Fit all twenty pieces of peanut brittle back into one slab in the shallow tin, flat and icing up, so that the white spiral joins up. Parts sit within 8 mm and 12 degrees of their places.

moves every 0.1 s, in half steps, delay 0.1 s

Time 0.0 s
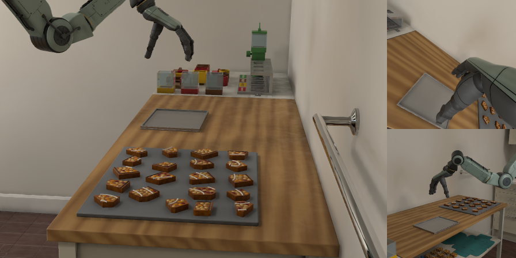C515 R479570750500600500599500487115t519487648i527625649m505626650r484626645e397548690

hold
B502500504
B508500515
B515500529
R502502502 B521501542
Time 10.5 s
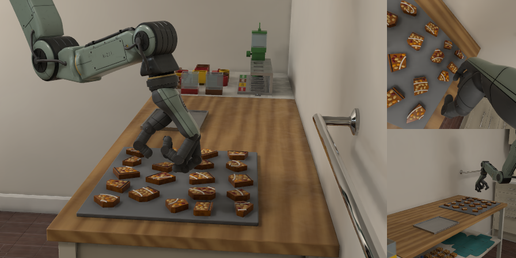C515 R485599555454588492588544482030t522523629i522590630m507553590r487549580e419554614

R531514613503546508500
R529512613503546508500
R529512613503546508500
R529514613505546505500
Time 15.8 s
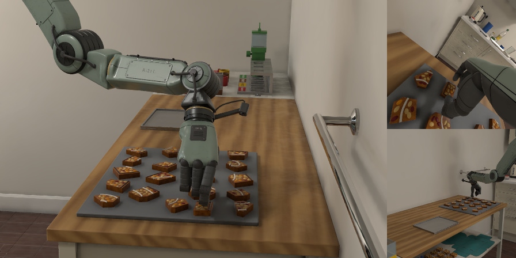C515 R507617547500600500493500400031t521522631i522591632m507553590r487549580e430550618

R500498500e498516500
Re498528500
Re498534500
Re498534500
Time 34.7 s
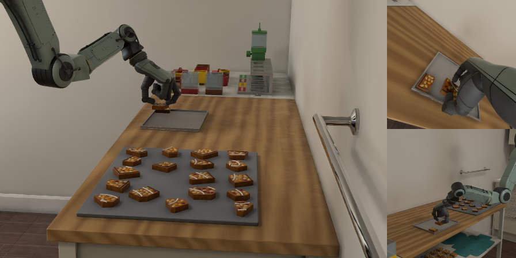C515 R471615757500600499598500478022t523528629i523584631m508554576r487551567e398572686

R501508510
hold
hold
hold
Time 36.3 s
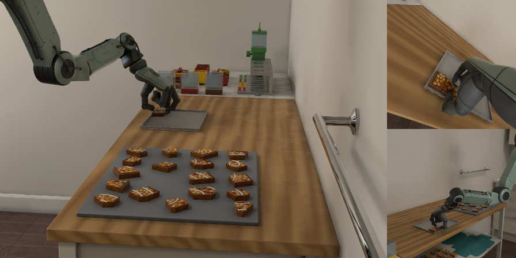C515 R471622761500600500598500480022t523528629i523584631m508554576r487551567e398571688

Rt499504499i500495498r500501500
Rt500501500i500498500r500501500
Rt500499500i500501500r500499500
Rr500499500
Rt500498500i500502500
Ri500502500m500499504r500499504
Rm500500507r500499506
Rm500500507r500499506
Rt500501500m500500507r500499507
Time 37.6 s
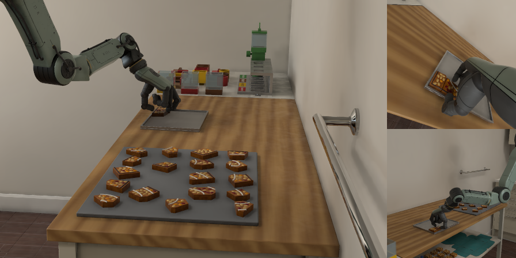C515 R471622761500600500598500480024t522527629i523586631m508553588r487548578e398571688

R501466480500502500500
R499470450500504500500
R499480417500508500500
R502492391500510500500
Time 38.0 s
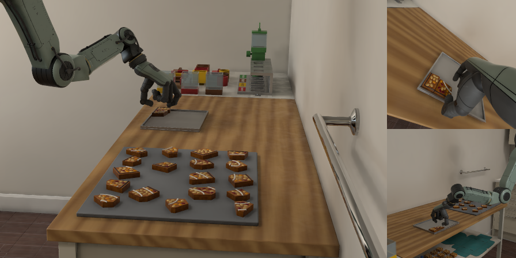C515 R471616756500600500598500479029t522523629i522590631m508552589r487548579e397573685

R502498377500510500500
R501502371498512500500
R501502369498512500500
R501502371498512500500
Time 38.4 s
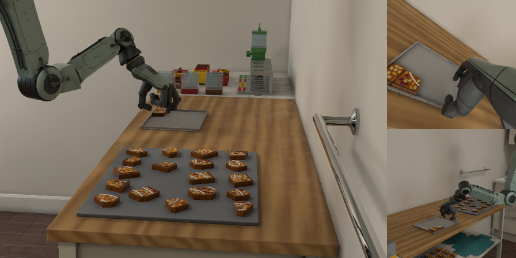C515 R472615726500600501595500470029t522523629i522590631m508552589r487548579e388581663

R499500371498512500500
R499500371498510500500
R501502371498510500500
R501502371498512500500
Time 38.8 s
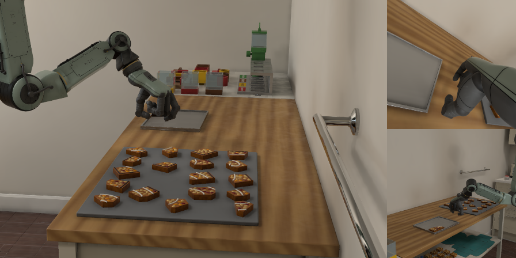C515 R472615701500600501593500463029t522523629i522590631m508552589r487548579e381582652

R501502371498512500500
R502500375498512498500
R502500377498512498500
R500502381498510500500
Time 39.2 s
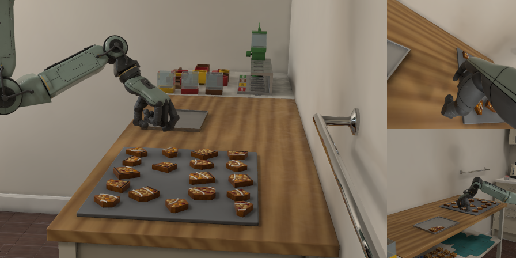C515 R472615673500600501590501456029t522523629i522590631m508552589r487548579e370582645

R501502385498510500500
R502500389498510498500
R502500393496510499500
R502502393496510501500
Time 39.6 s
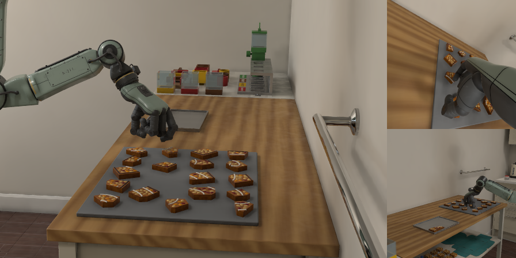C515 R473615648500600501586501449029t522523629i522590631m508552589r487548579e363582645

R502502391498510500500
R502502391498510498500
R504500389498510498500
R503500385498510500500
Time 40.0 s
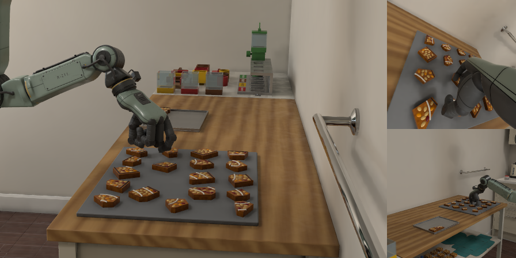C515 R473615621500600501582501442029t522523629i522590631m508552589r487548579e365582650

R502500379498512500500
R503502372498512500500
R503500370498512500500
R503500370496512501500
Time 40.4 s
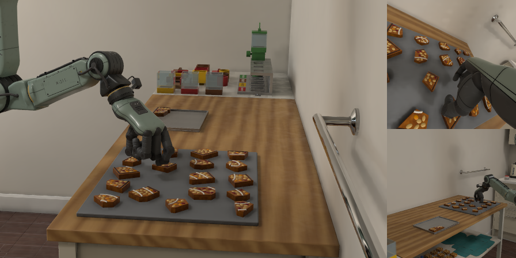C515 R474615594500600501577501436029t522523629i522590631m508552589r487548579e376583647

R502500381496510501500
R501502403498508500500
R501504429498508498500
R502506453
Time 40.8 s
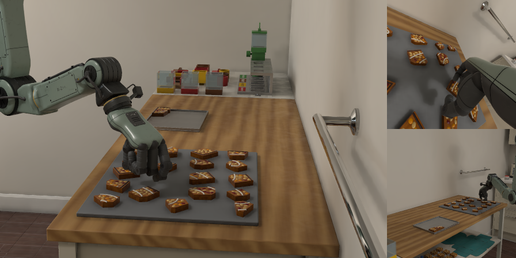C515 R474615572500600501573501431029t522523629i522590631m508552589r487548579e384582641

R503506475498502500500
hold
R500500498
hold
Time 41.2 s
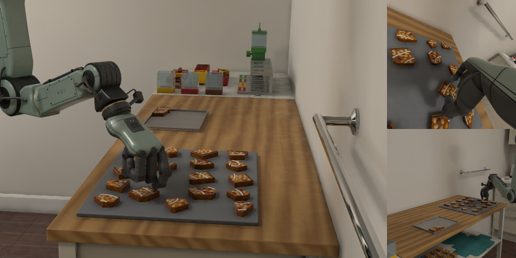C515 R474616566500600500571500430029t522523629i522590631m508552589r487548579e387582638

hold
R500502500
R502510498
R502518498
R502518498
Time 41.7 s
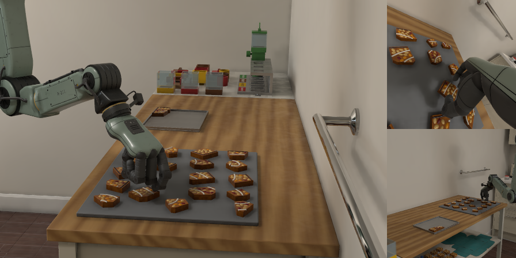C515 R474618566500600500571500430029t522523629i522590631m508552589r487548579e386582638

R500516500
hold
R500502500
hold
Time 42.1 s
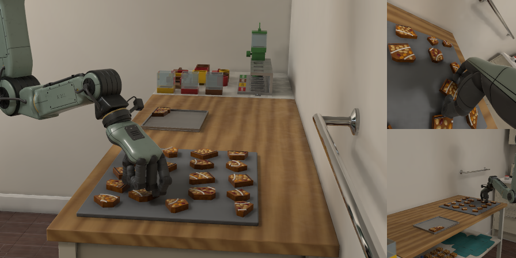C515 R474621565500600500571500430029t522523629i522590631m508552589r487548579e386582638

hold
Rt500501500i500499500
Rt501504500i501495500
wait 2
Rt500504500i500495500
Rt500501499i500498499
Rt500503498i500496498m500500498r500501498
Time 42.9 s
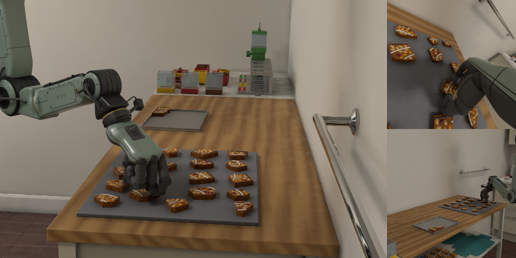C515 R474621565500600500571500430024t522526629i522585631m508552589r487548579e386582638

Rt500506498i501494497m500500496r500500496
R500498500
R500492500i501492497m500500496r500500497
R500482502i501493498m500500496r500500497
R500472514500494500500m500500496r500500497
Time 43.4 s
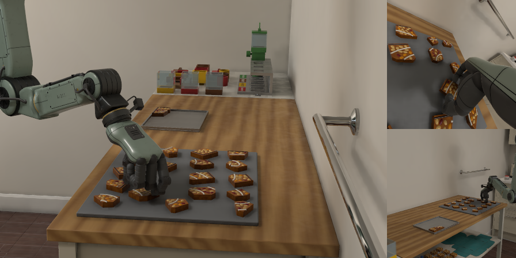C515 R474620565500600500571500430024t522526629i522585631m508552585r487548575e386582638

R500468530500488500500m500500496r500501497
R500476561500478500500m500500496r500501497
R500488589500468500500
R500496611500460500500m500501497r500501497
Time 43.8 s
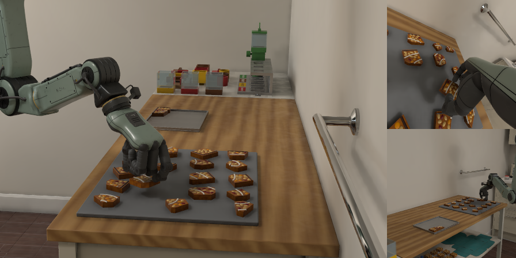C515 R474614573500600500577500437024t522526629i522585631m508553580r487549571e384582641

R498500625502456500500
R499500629502454500500
R499500629502452502500m500501499r500502498
R499502629502452502500
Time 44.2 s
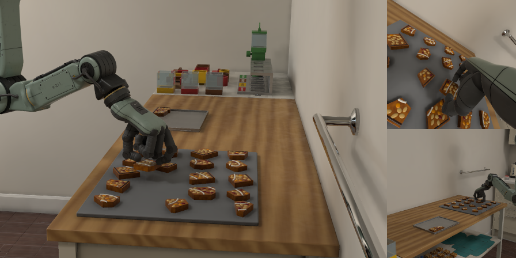C515 R474613602500600499595499469024t522526629i522585631m508554577r487550568e372582650

R501502629502452500500
R501500629504452499500
R499500629504452499500
R499502629504452499500
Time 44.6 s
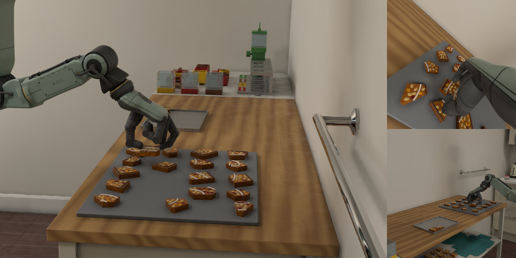C515 R473613630500600499600500504025t522526629i522585631m508554576r487552567e365582651

R501502631502452500500
R501500631502454500500
R501500631504454501500
R501500629504452501500
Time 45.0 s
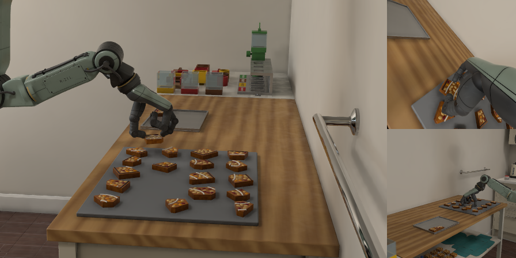C515 R473614655500600498594500535025t522526629i522585631m508554576r487552567e364582648

R499500629502452500500
R499500631504452499500
R501500631504454501500
R501500629502454502500
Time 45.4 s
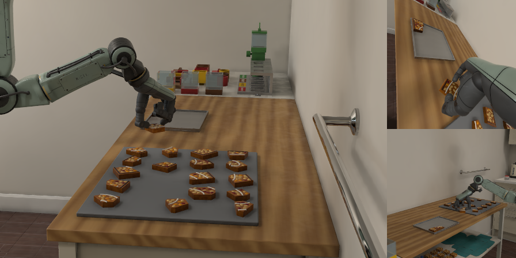C515 R472614687500600499572501569025t522526629i522585631m508554576r487552567e375583647

R501500629502452500500
R501500631504452499500
R499500631504454501500
R499498631502454502500
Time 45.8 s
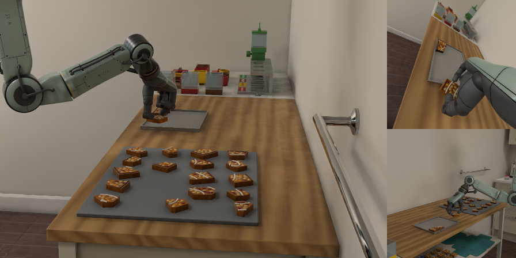C515 R472614716500600499543501590025t522526629i522585631m508554576r487552567e390581655

R501498627502454500500
R502502609504460499500
R501506587504468501500
R500510559502480500500
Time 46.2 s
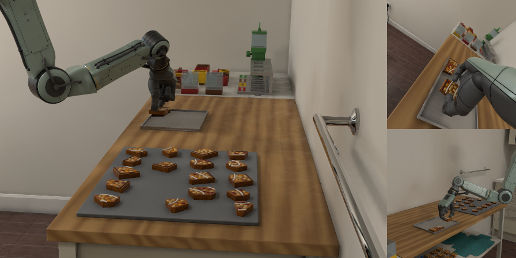C515 R472614741500600499513501599025t522526629i522585631m508554576r487552567e404577666

R500512532502488500500
R500510514
hold
hold
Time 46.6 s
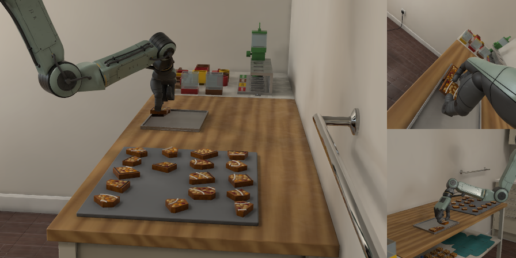C515 R471616748500600499505501600025t522526629i522585631m508554576r487552567e406576669

hold
hold
R500504500
R498510500
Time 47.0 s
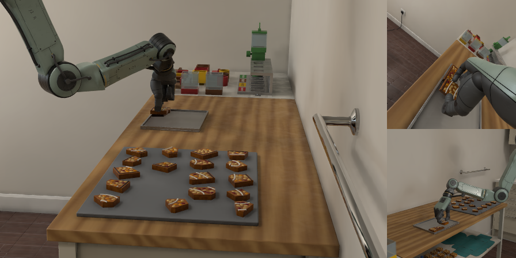C515 R472617748500600500505500600025t522526629i522585631m508554576r487552567e406576669

R498510500
R500508500
R500508502
R498508502
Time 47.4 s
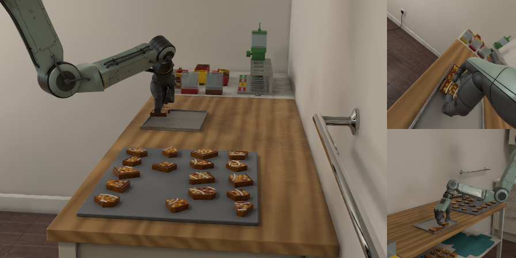C515 R471619748500600500505500600025t522526629i522585631m508554576r487552567e406576668

R496508503
R497510504
R498508502
hold
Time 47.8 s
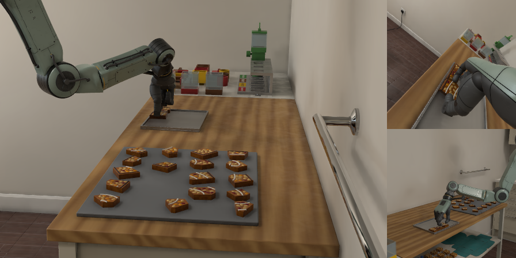C515 R471621748500600500505500600025t522526629i522585631m508554576r487552567e405576668

hold
R500500500t500505498i501495498
Rt500502499i500498499
Rt500499500i500501500
hold
Rt500498500i500501500
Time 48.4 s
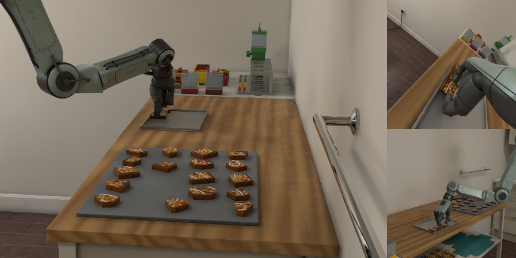C515 R471621748500600500505500600025t522526629i522586631m508554576r487552567e405576668

Ri500502500
hold
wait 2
R501482492500502500500t500498500i499503500
R503466479500508500500i499504500
